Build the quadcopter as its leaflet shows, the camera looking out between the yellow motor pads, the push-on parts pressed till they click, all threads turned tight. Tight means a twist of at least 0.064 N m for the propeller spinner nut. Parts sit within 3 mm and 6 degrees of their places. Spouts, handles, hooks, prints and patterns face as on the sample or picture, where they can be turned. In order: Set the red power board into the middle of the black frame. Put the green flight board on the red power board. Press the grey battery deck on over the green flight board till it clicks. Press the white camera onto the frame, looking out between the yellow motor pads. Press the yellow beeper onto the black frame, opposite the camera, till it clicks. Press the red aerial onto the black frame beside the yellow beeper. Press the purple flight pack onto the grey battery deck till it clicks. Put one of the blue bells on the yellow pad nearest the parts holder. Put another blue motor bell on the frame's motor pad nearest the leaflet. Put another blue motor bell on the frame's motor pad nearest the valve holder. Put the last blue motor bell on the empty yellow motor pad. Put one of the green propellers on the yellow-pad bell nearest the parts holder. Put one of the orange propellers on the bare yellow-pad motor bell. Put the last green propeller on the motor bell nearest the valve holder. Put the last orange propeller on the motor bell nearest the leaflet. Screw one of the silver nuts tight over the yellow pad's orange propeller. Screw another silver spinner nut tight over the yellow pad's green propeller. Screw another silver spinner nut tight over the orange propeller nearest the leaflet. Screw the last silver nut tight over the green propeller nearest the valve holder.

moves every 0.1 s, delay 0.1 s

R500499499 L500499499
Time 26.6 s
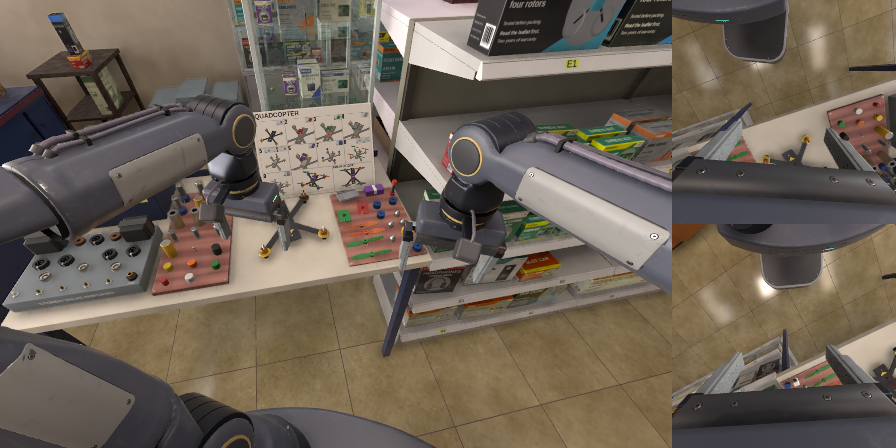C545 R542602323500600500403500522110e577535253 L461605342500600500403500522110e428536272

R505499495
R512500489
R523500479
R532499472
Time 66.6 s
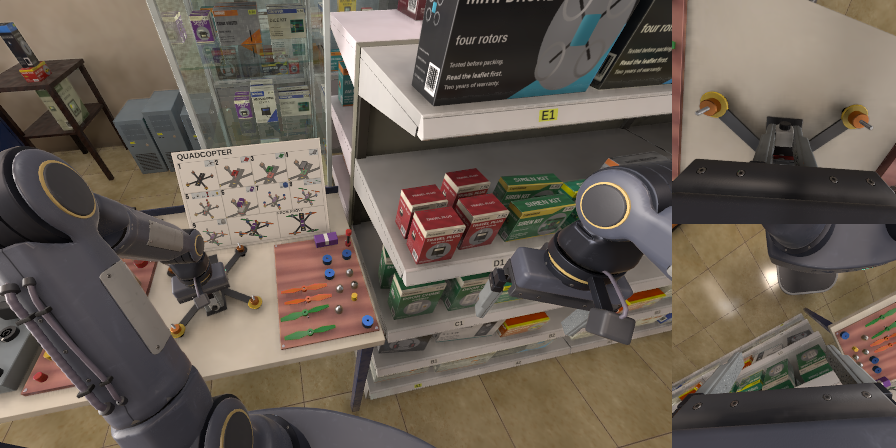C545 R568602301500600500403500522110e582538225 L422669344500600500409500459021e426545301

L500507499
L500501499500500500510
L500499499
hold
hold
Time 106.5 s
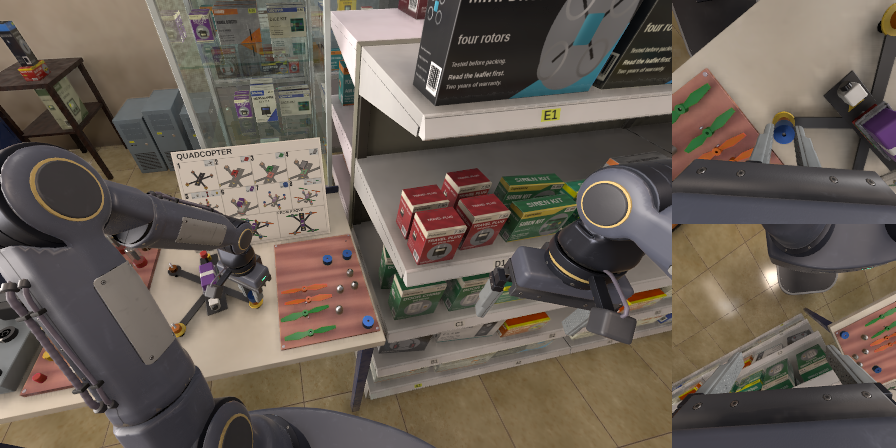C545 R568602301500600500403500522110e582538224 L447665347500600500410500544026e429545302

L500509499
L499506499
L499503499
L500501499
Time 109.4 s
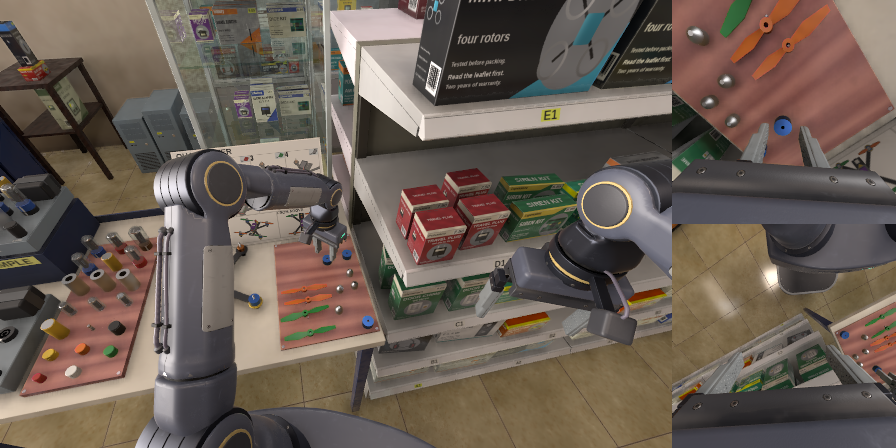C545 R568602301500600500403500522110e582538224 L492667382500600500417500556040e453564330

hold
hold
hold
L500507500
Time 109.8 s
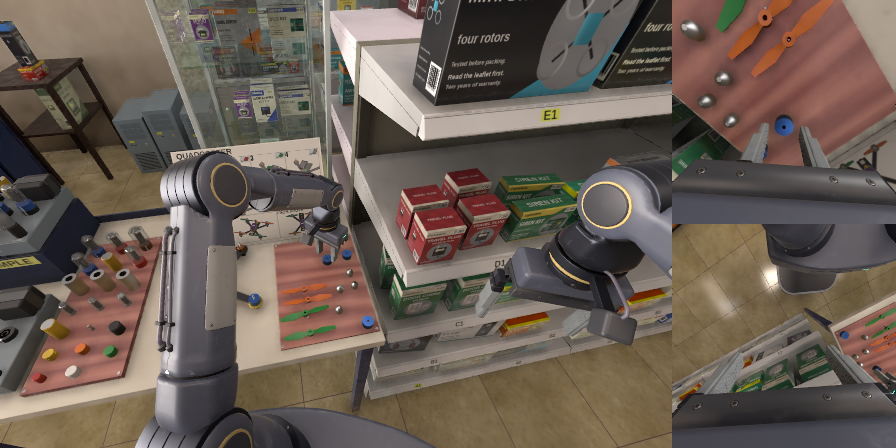C545 R568602301500600500403500522110e582538224 L492668382500600500418500557040e454564331

L500514500
L500514499
L500509499
L499504499
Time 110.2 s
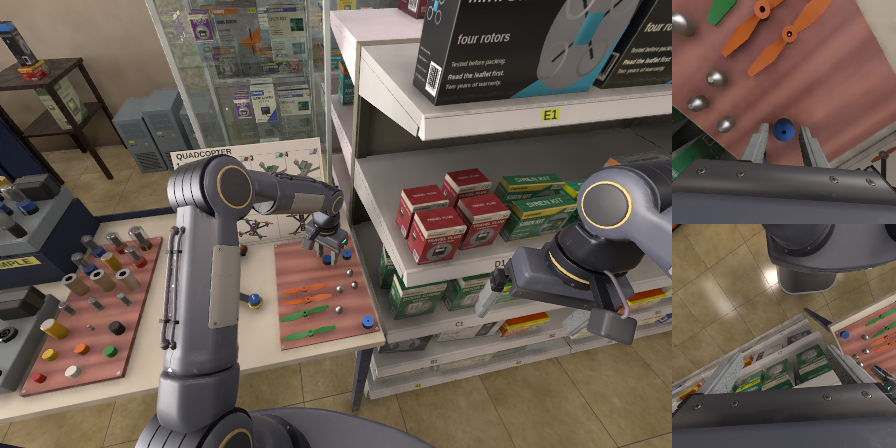C545 R568602301500600500403500522110e582538224 L492673383500600500418500557040e455567332

L499501499
hold
L500499499500500500460
hold
hold
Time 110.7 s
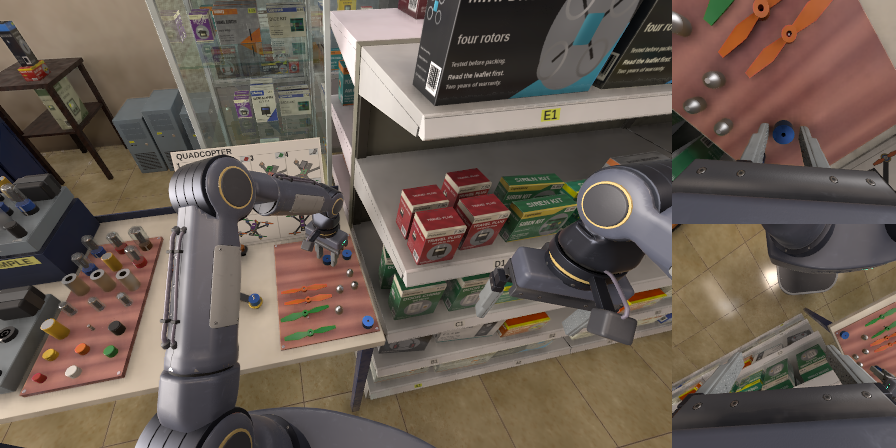C545 R568602301500600500403500522110e582538224 L492673383500600500417500556040e455567333

hold
hold
hold
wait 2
L498490499
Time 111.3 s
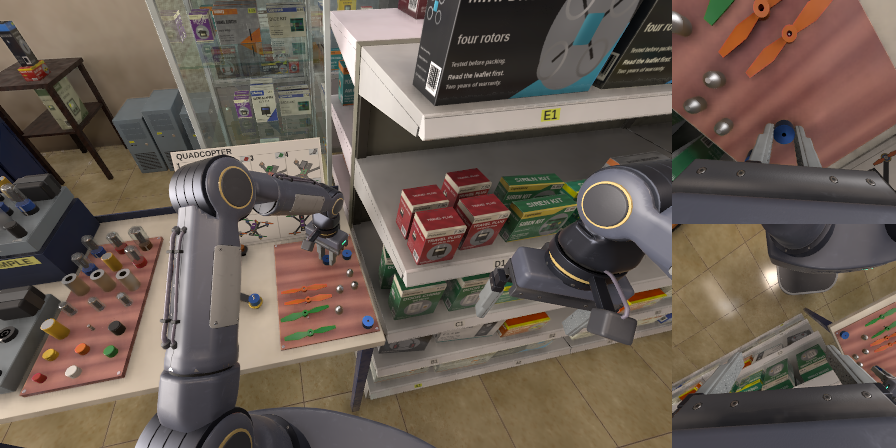C545 R568602301500600500403500522110e582538224 L492673383500600500417500556027e455567333

L494481500
L481476501
L467478503500501500500
L453479505
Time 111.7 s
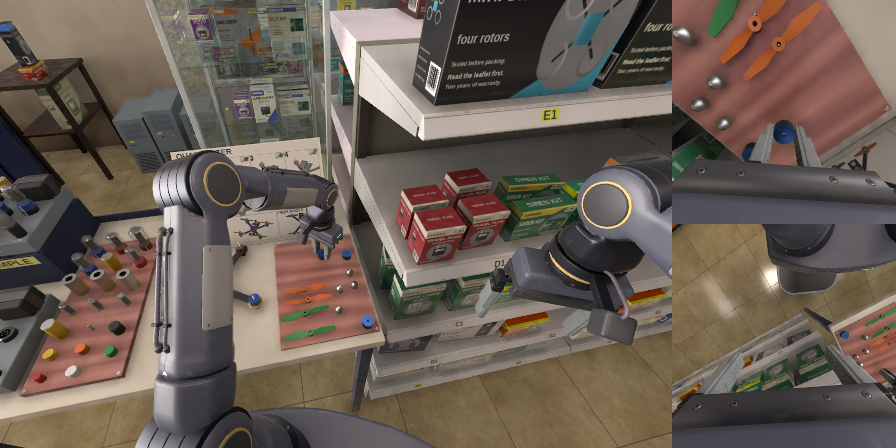C545 R568602301500600500403500522110e582538224 L483664384500600500418500557027e449562329

L444481506
L439483507
L439486507500501500500
L439488507
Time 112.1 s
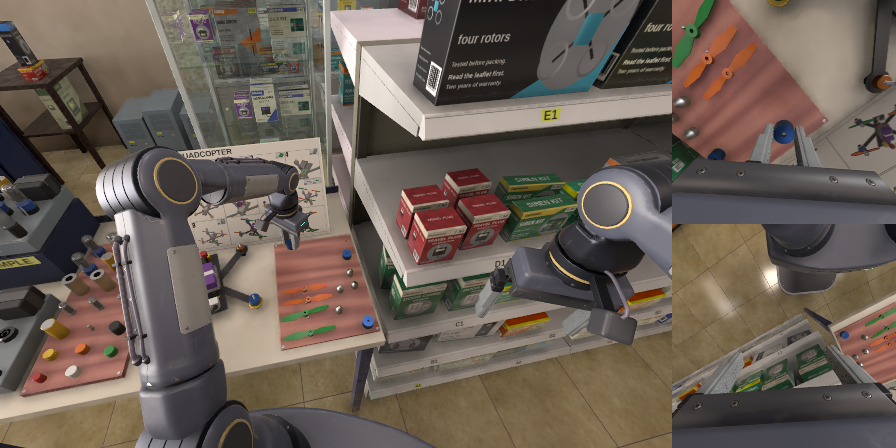C545 R568602301500600500403500522110e582538224 L461658386500600500418500558027e437559323

L438488507
L441491506
L448495505500501500500
L458502504
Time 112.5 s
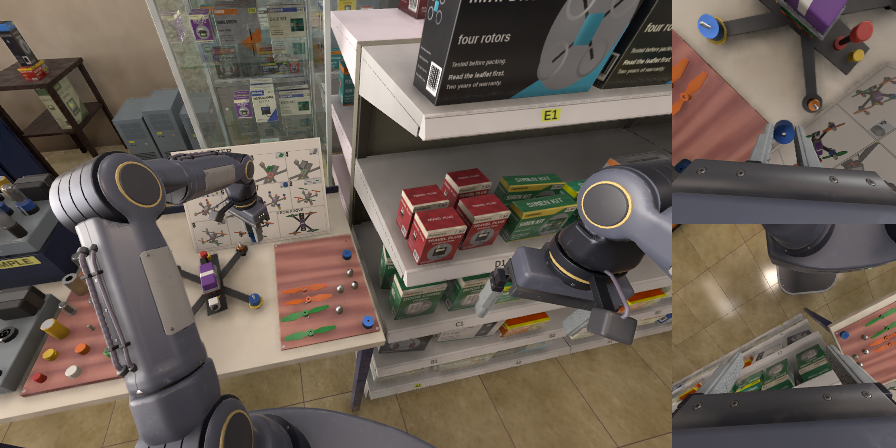C545 R568602301500600500403500522110e582538224 L436654389500600500419500558027e427560320

L470507503
L484510501
L494509500
L500505499
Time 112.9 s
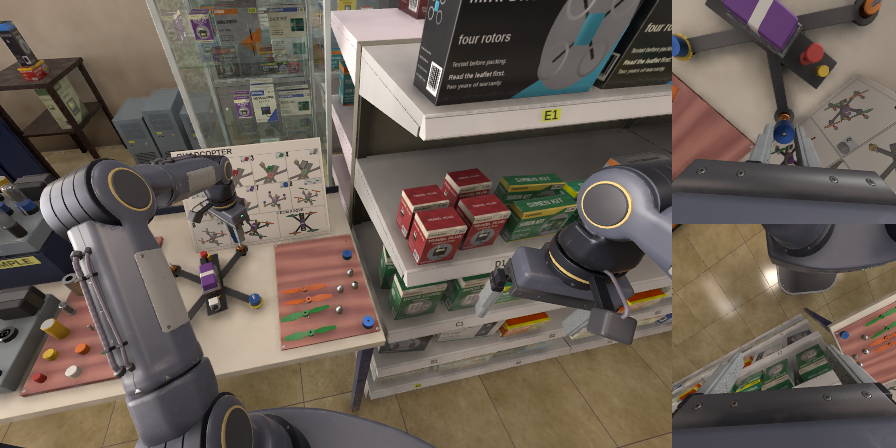C545 R568602301500600500403500522110e582538224 L428658390500600500419500559027e424563321

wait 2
L500499499
L500500499
L500506499
L500512499
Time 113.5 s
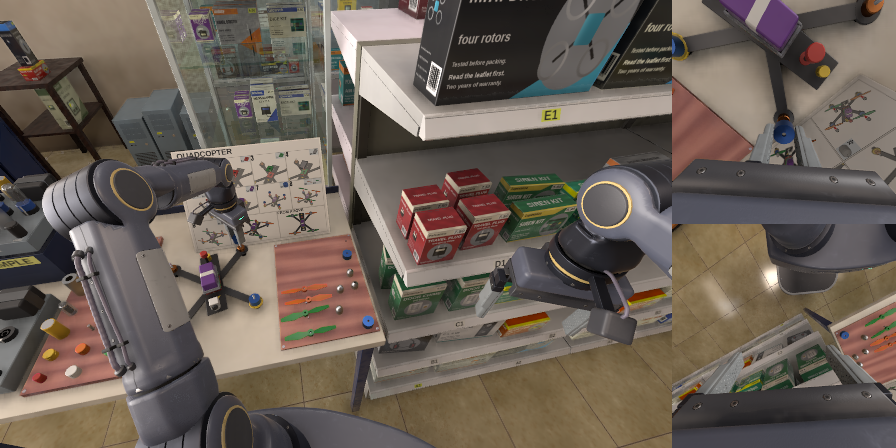C545 R568602301500600500403500522110e582538224 L428659390500600500419500559027e424563322

L500513499
L501511499
L501510499501501500500e496507503
L500511499
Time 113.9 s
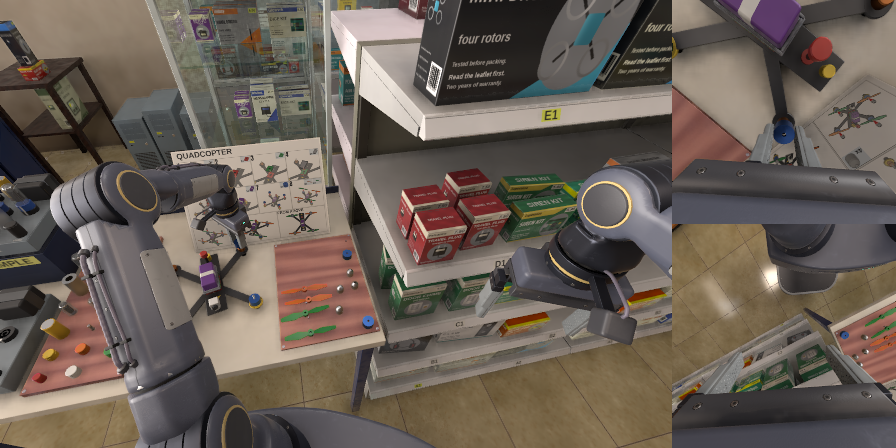C545 R568602301500600500403500522110e582538224 L428665390500600500419500559027e423565323

L500509499
L501506499
L500503499
hold
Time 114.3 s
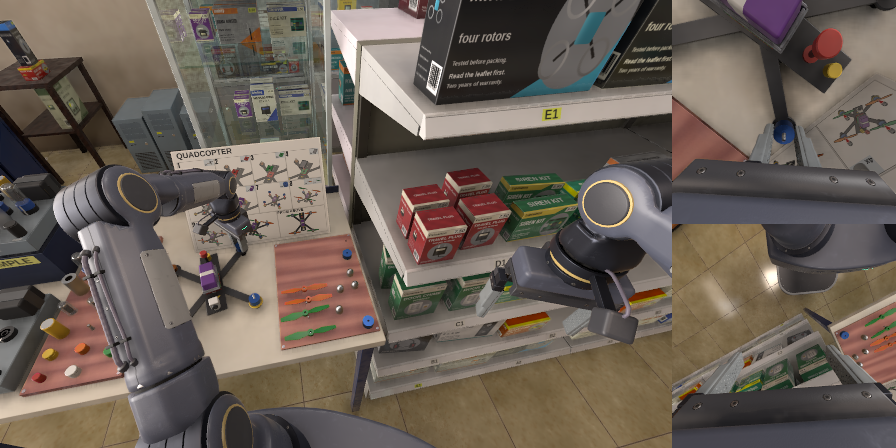C545 R568601301500600500403500522110e582538224 L428668390500600500420500559027e423567324

hold
L500500499500500500510
hold
hold
hold
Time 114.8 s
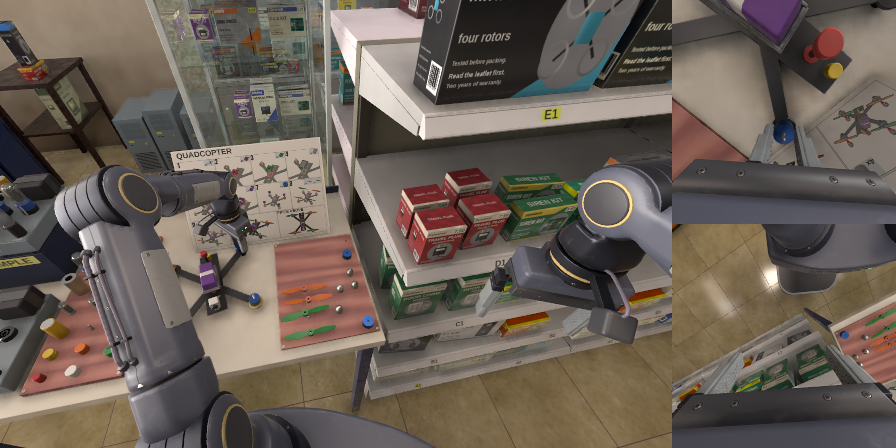C545 R568601301500600500403500522110e582538224 L428668390500600500420500559037e423567324

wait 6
L501498499
hold
hold
hold
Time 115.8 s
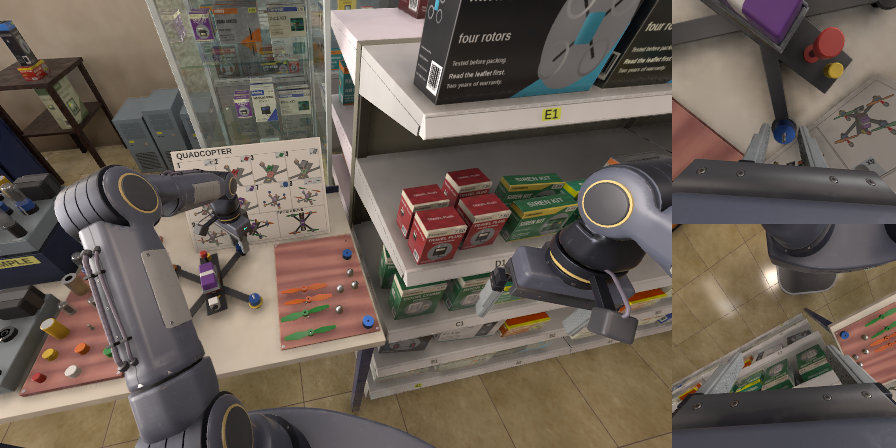C545 R568601301500600500403500522110e582538224 L428668390500600500420500559037e423567324

L502488499
L505477499500501500503
L513472499500506500500
L524474498500510500500
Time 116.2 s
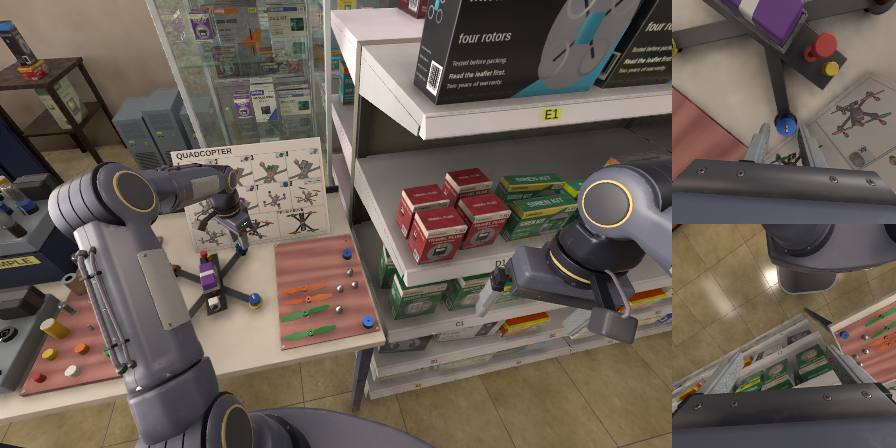C545 R568601301500600500403500522110e582538224 L432659390500600500423500564040e424563322

L537481497500512500500
L549488497500514500500
L559495497500515500500
L563500497500514500500
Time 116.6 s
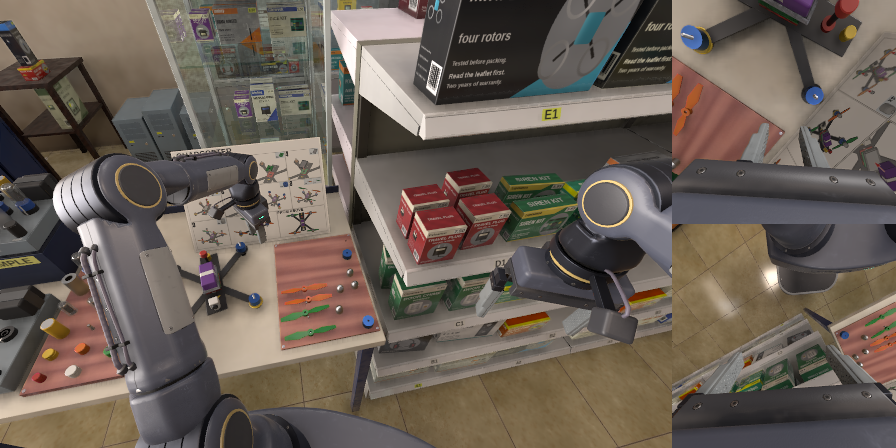C545 R568601301500600500403500522110e582538224 L450655390500600500435500576040e430560323

L566504497500514500500
L567506496500514500500
L565507496500513500500
L565507496500514500500
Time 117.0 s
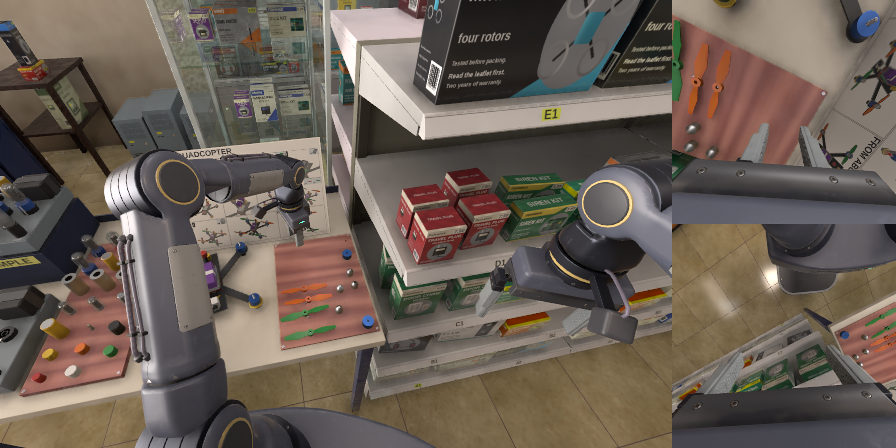C545 R568601301500600500403500522110e582538224 L478658389500600500452500588040e443563328

L561509497500514500500
L558511497500513500500
L546513497501511500500
L536514497501510499500
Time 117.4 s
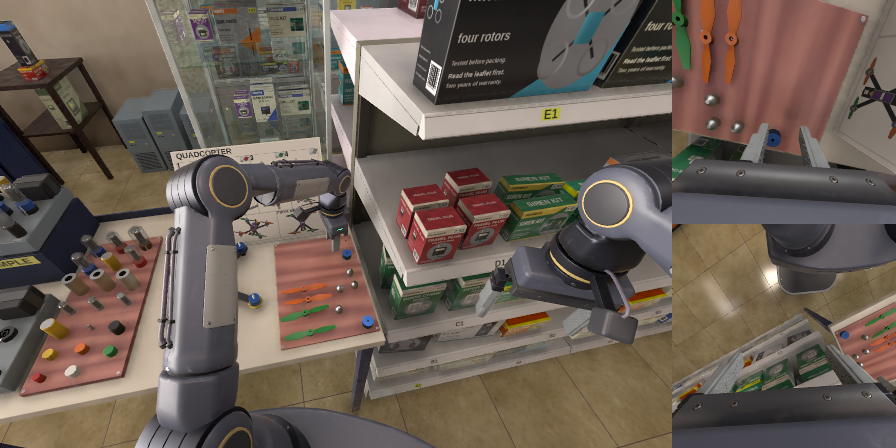C545 R568601301500600500403500522110e582538224 L501663388499600500469500595040e456569334

L521513498500507499500
L509510499500504500500
L502506499
hold
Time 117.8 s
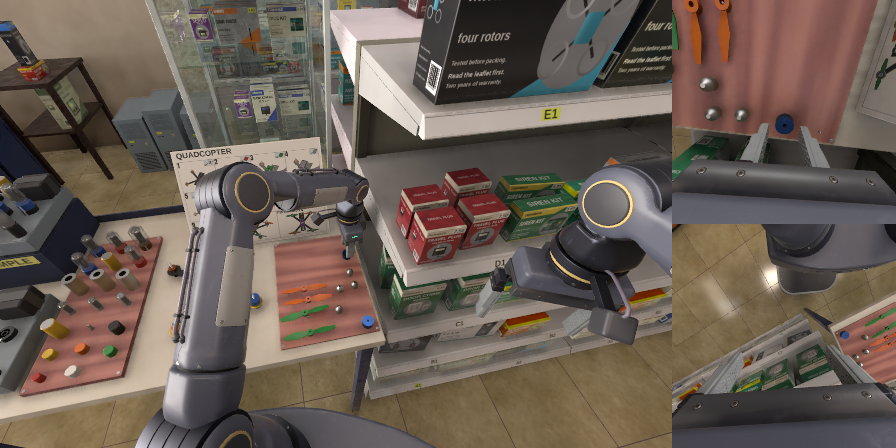C545 R568601301500600500403500522110e582538224 L507667387499600500476500597040e461572336

hold
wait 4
L499499500
hold
hold
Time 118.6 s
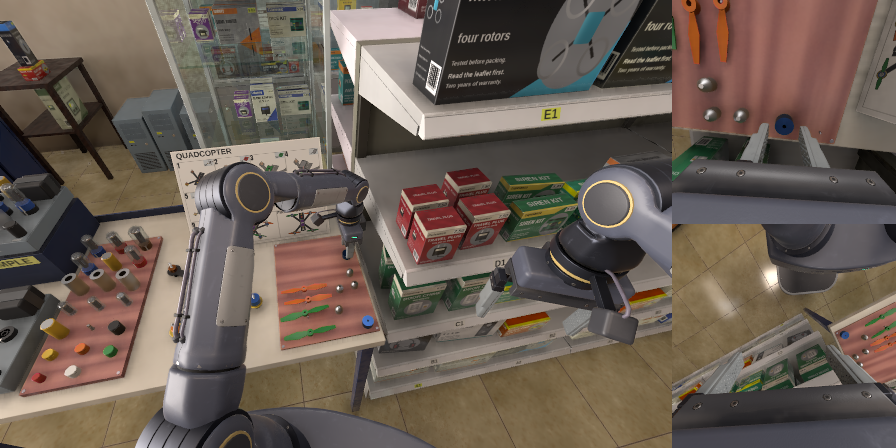C545 R568601301500600500403500522110e582538224 L507667388500600500476500597040e460572336

hold
L499507499
L499514499
L499515499
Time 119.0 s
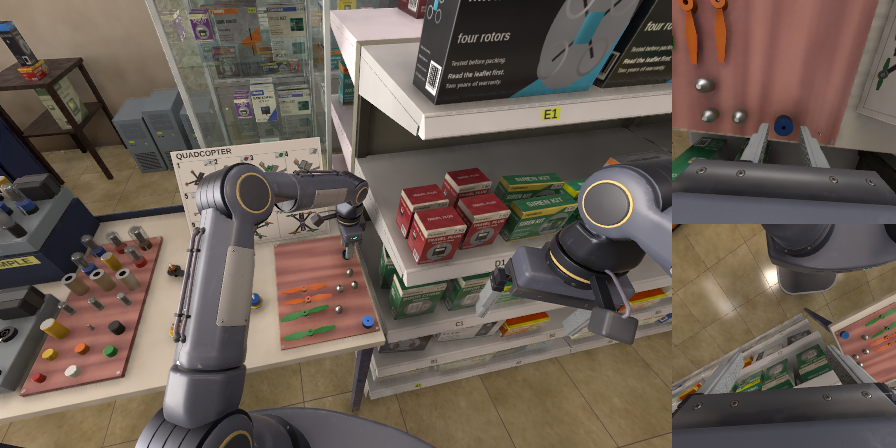C545 R568601301500600500403500522110e582538224 L507670388499600500476500597040e461574337

L500509499
hold
hold
hold
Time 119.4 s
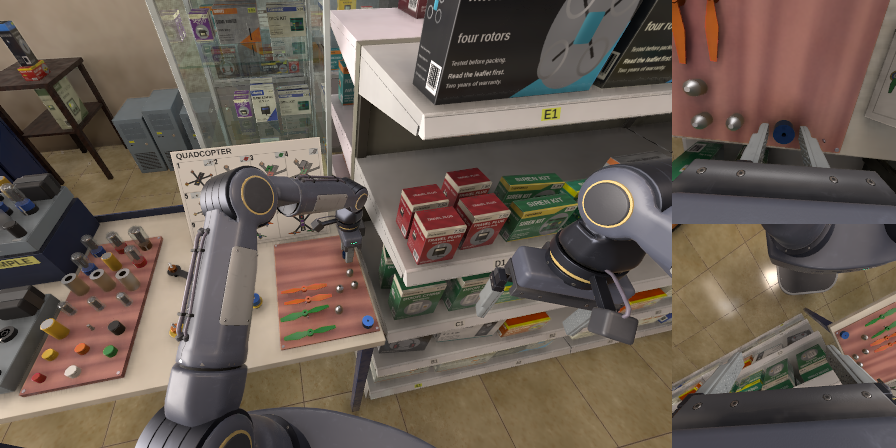C545 R568601301500600500403500522110e582538224 L507673387499600500476500597040e461575337

L500499499500500499460
hold
hold
hold
hold
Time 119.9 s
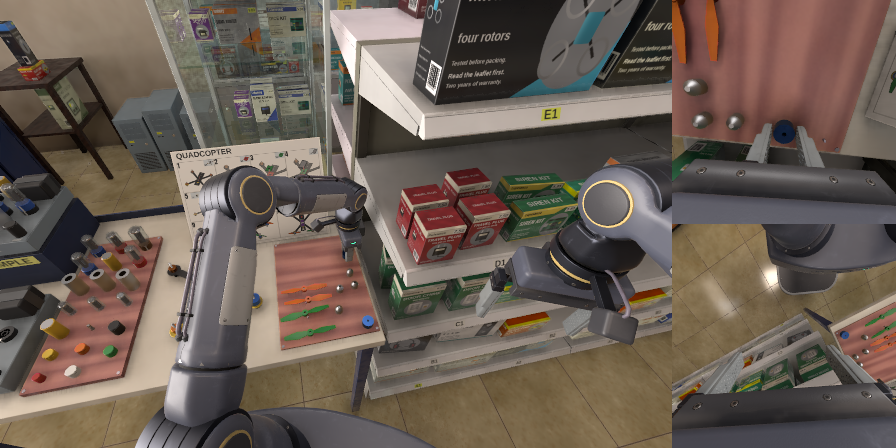C545 R568601301500600500403500522110e582538224 L507673387500600500476500597027e461575337

hold
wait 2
L496489499e494496499
L490478498e488489495
L473472496
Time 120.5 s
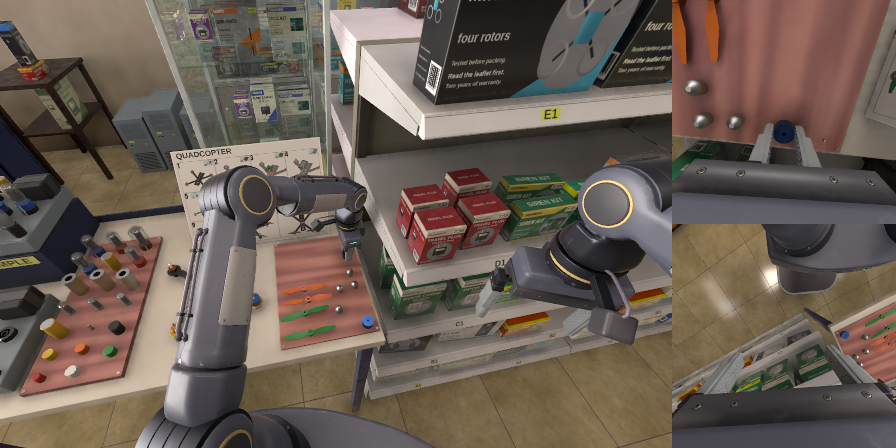C546 R568602301500600500403500522110e582538224 L506670387500600500476500597027e458573336

L455473493
L444478492
L437482491
L436487491
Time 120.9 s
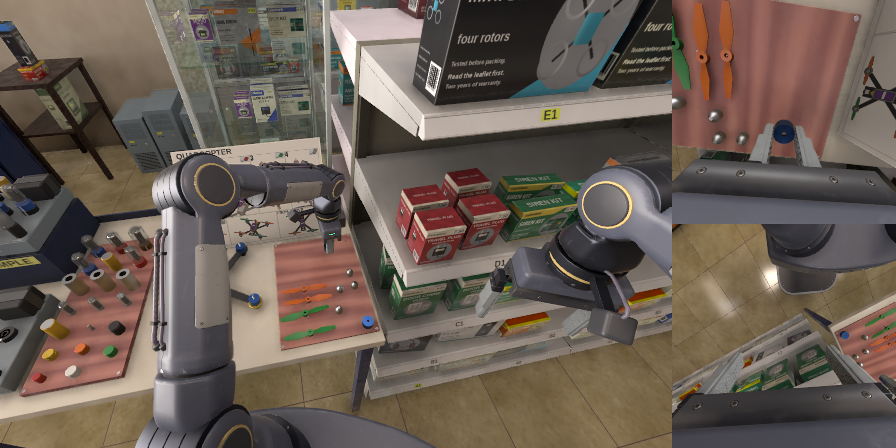C545 R568602301500600500403500522110e582538224 L487660385501600500476500597027e443563328

L436489491
L437490491
L436489491
L436489491
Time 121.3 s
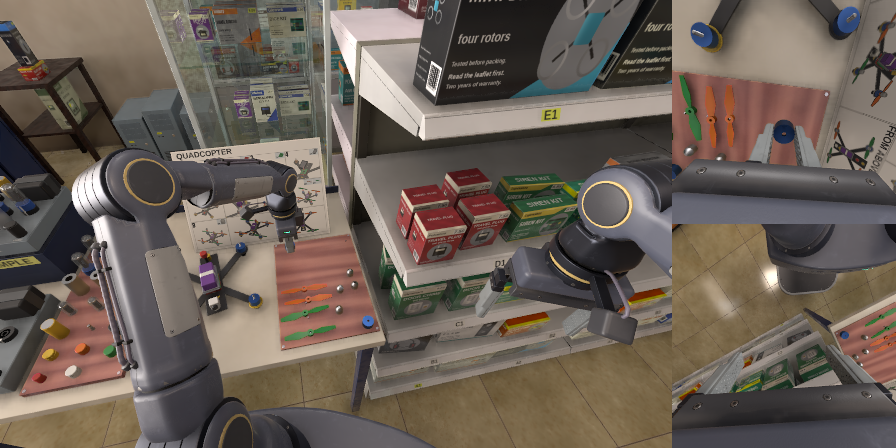C545 R568602301500600500403500522110e582538224 L460656381501600500476500597027e429557318

L437490491
L436490491
L436490491
L436489491
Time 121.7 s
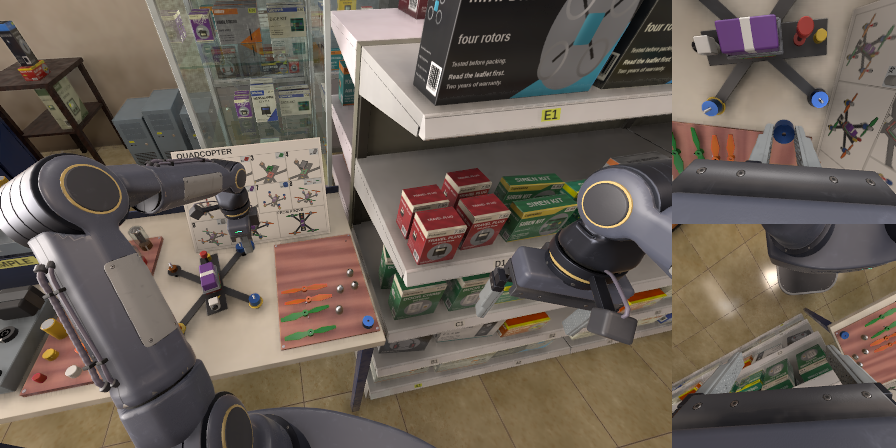C545 R568602301500600500403500522110e582538224 L433652378501600500476500597027e419554309

L437489491
L435491491
L436494491
L440501491
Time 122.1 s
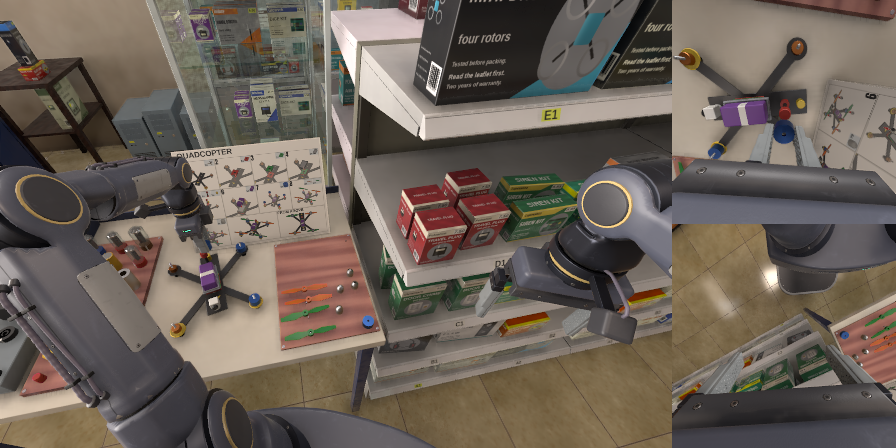C545 R568602301500600500403500522110e582538224 L406648374501600500476500597027e413555304

L447509492e481514499
L462518494
L475524496
L489520498
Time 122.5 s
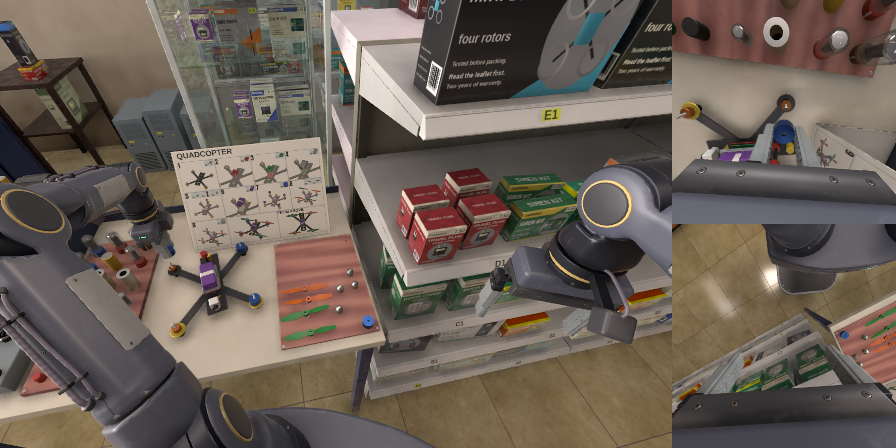C545 R568601301500600500403500522110e583538224 L386653372501600500476500597027e406561305

L497514499
L501506499
hold
hold
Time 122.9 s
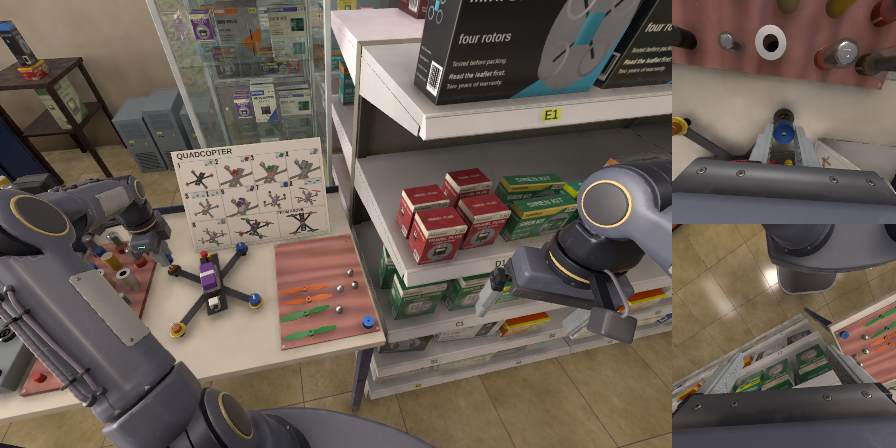C545 R568601301500600500403500522110e583538224 L384659371500600500476500597027e405563306

hold
hold
L502498499
L503498499
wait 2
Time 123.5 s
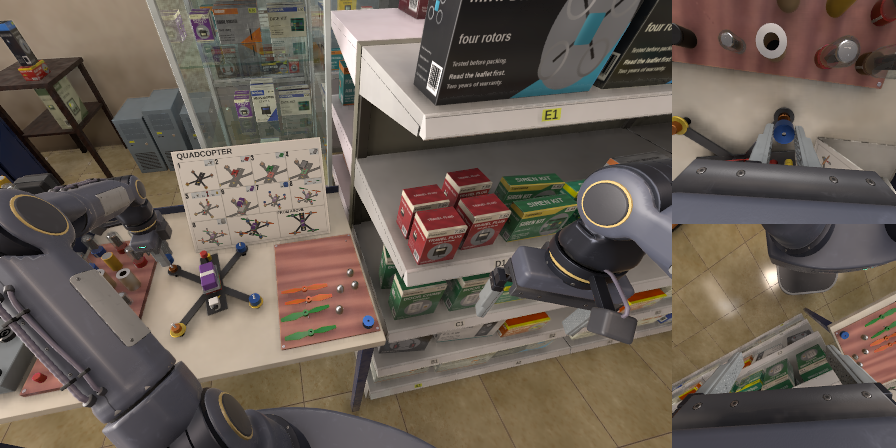C545 R568601301500600500403500522110e582538224 L385658371500600500476500597027e405562306

hold
L500506499
L500512499
L500514499
L500511499
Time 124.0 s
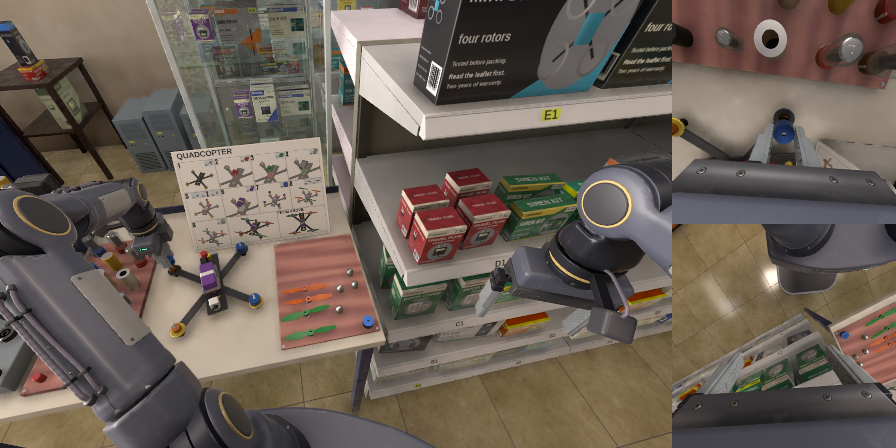C545 R568601301500600500403500522110e583538224 L385662372501600500476500597027e404564307

L501510498
L501511498
L500509499
L500507499
